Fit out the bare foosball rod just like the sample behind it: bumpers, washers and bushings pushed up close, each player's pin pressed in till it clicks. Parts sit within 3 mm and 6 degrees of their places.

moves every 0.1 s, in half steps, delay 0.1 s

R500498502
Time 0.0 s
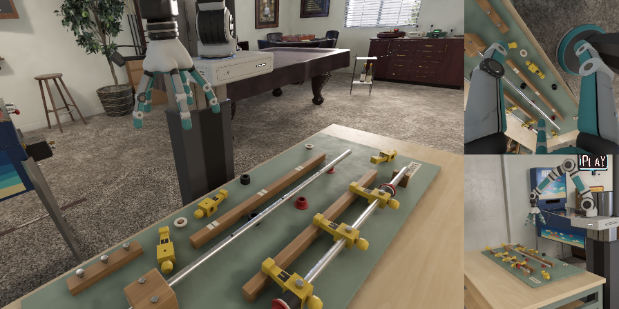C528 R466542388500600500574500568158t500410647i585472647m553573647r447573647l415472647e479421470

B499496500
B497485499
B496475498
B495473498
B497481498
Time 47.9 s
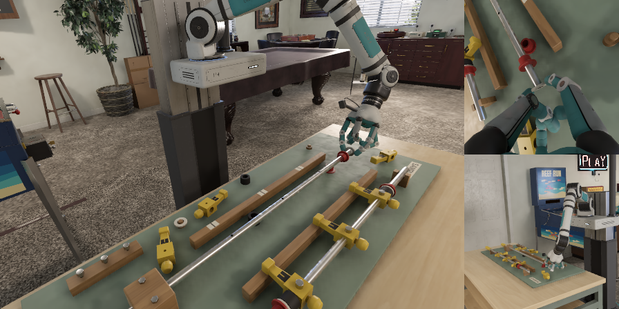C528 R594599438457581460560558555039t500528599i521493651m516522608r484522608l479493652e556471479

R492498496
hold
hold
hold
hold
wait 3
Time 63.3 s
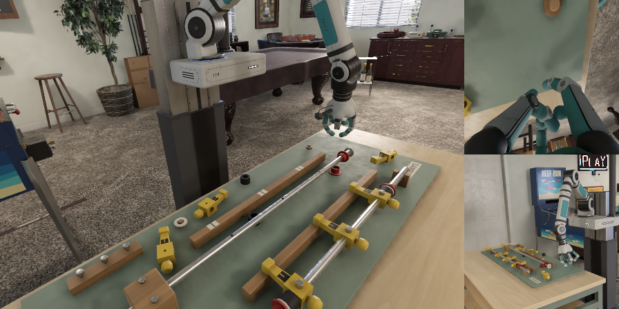C528 R594597470512597523546474585039t500528599i516495646m516522608r484522608l484495646e540448474

Ri506498500l494498500
Ri507498500l494498500
Ri508497501l494498499
Rl494498499
Rl493498500
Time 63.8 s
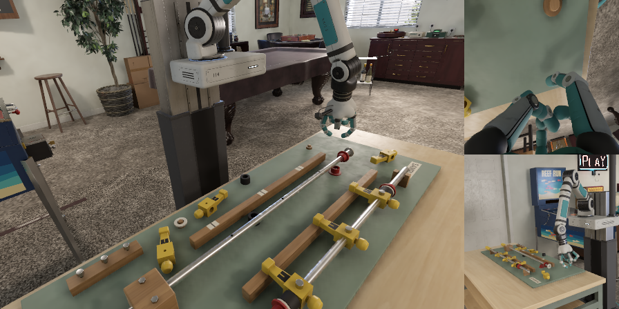C528 R594597470512597523546474585039t500528600i525492646m516522608r484522608l476493645e540448474

Rl492497501
Rl491497501
Rl491497501
Rl491497501
R494494492500502498500
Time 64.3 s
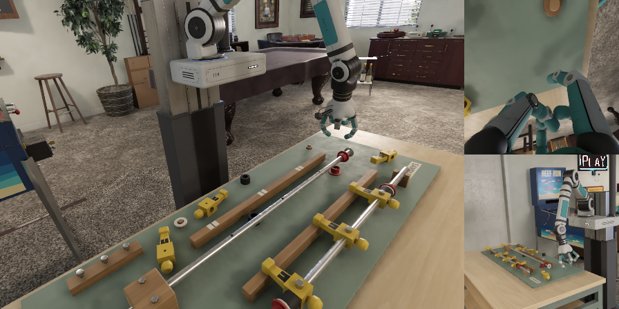C528 R594597470512597523546474585039t500528599i527491647m516522608r484522608l465489646e540448474

R491488482500506498500
R485482467500512498500l498499500
R480476453500520498500
R473470437502526498500
R469466425502530500500
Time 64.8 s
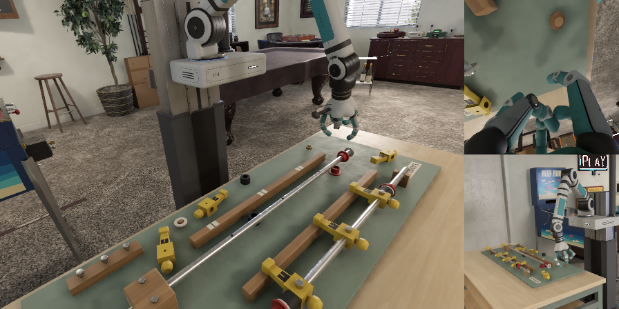C528 R591593461516596522555473579039t500528600i527491647m516522608r484522608l460487647e536445471

R466466416502532500500
R464472414502534498500
R464484414500534498500
R466496414500534498500
R468508416500532498500
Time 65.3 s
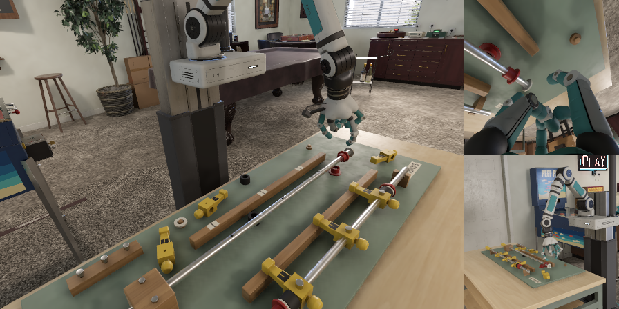C528 R583587439523596518575471559039t500528599i527491647m516522608r484522608l459487647e526441462

R469520423502530498500
R473524435500526498500
R478524447500522500500
R484518463500516500500
R489512475500510500500
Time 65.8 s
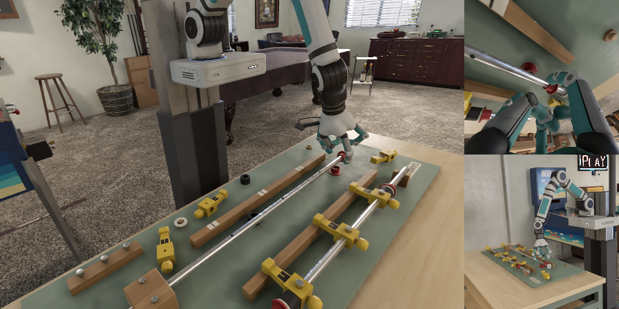C528 R576593420528595513587469538039t500528600i527491647m516522608r484522608l459487647e522445451

R492506490
hold
hold
hold
hold
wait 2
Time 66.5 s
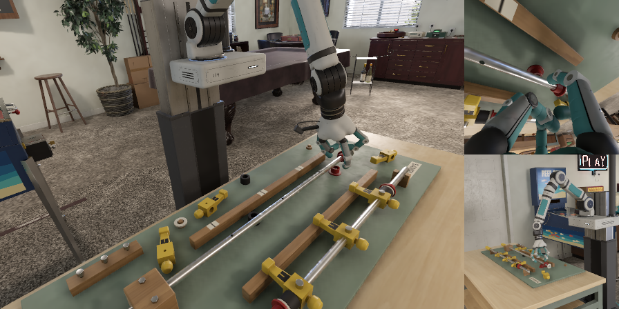C528 R576594418528595512588470536039t500528600i527491647m516522608r484522608l459487647e522447449

R498506500
R498516500
R498526500
R498530500
R496526500
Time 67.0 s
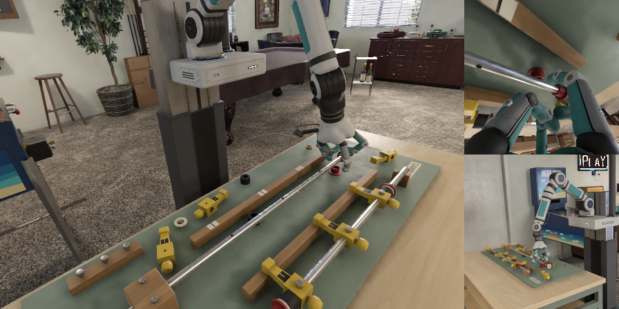C528 R576597418528595512588470536039t500528599i527491647m516522608r484522608l459487647e523449448

R496522500
R498514498
R500508496
R502502492
R503498488
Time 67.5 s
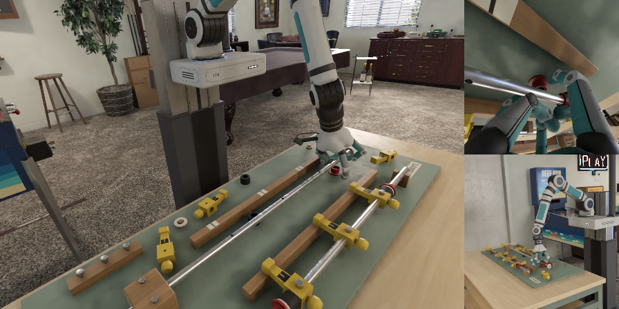C528 R576603418528595512588470536039t500528600i527491647m516522608r484522608l459487647e525453446

R503496486
R503498484
R505498488
R500498494
R496498504
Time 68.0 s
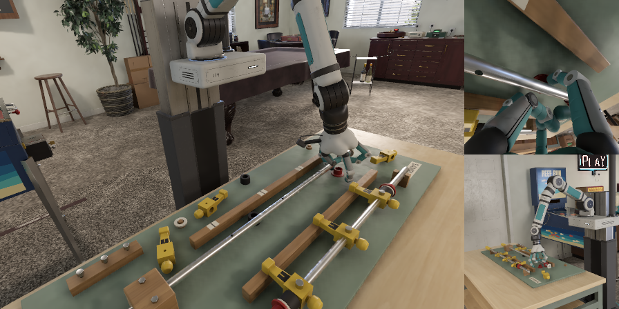C528 R577603414528595512588470536039t500528600i527491647m516522608r484522608l459487647e525455444

R493498512
R491498520
R489498522
R491490516
R496482508
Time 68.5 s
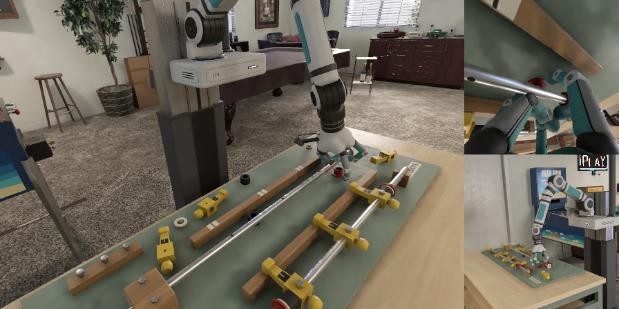C528 R576603417528595512588469536039t500528599i527491647m516522608r484522608l459487647e525453446

R498468502
R498460500
R496460500
R496472500
R498484500
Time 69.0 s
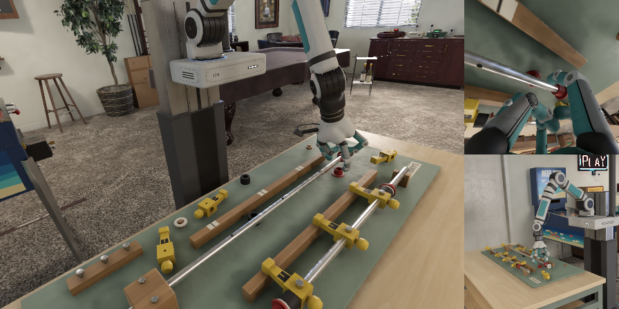C528 R576595418528595512588470536039t500528599i527491647m516522608r484522608l459487647e522448449

hold
hold
hold
hold
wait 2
Rl507502501
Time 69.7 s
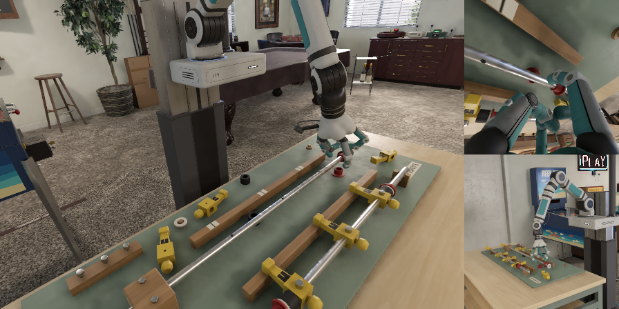C528 R576593418528595512588470536039t500528599i527491647m516522608r484522608l459487647e522446449

hold
Rl508503500
Rl509503499
hold
Rl505502499
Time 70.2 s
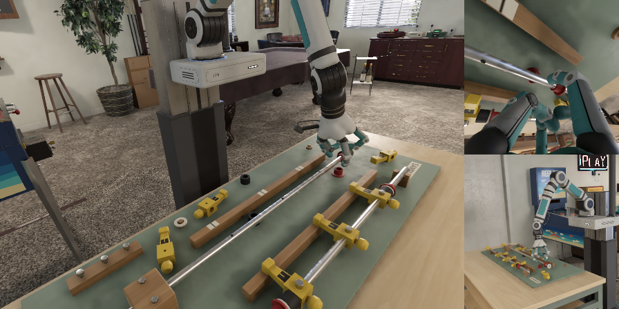C528 R576593418528595512588470536039t500528600i527491647m516522608r484522608l469490647e522446449

hold
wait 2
R498494500500496498500
R498490500500492498500
R498486498500486500500
R498484498502480500500
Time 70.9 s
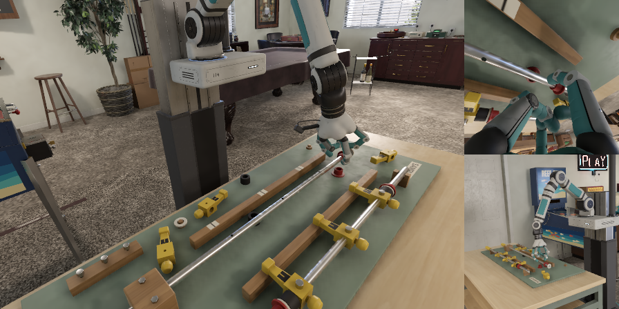C528 R576593418528595513587469538039t500528599i527491647m516522608r484522608l472491646e521446450

R498482498502474498500
R498484498502468498500
R498486496504464500500
R498490496504462500500
R498492496502462498500
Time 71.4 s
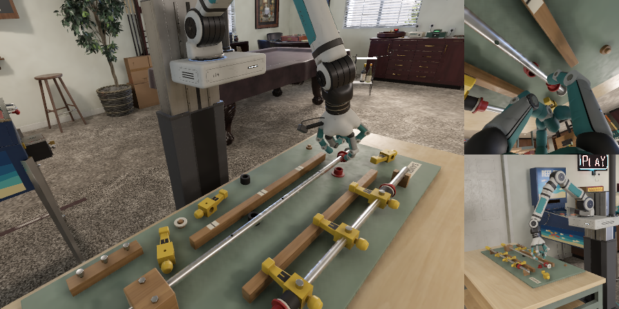C528 R576589418524595521574468559039t500528600i527491647m516522608r484522608l472491646e521446449

R500494496502464498500
R500496496504464500500
R500496496504462500500
R498496496502462498500
R498496498502464498500
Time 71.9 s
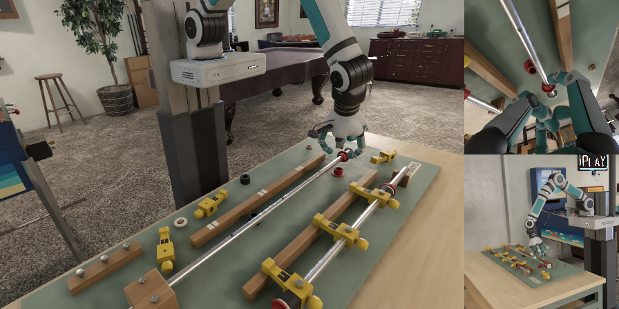C528 R576588417515594531550465580039t500528599i527491647m516522608r484522608l472491646e523450446

R500496498504464498500
R500496498504462498500
R500498496502462498500
R500496496502464500500
R500498498502464500500
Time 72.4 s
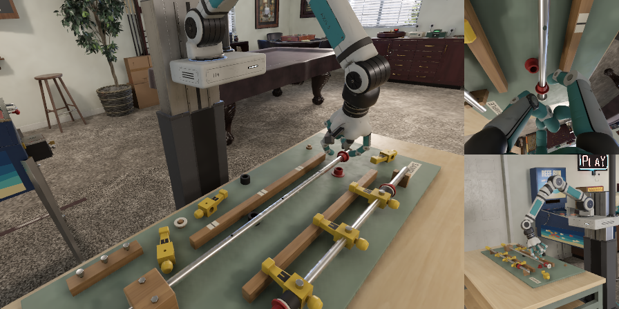C528 R576587416505593537519462591039t500528600i527491647m516522608r484522608l472491646e525455445

R500498498502462498500
R498500498504462498500
R498504498504464500500
R500508498502464500500
R500512498502462498500
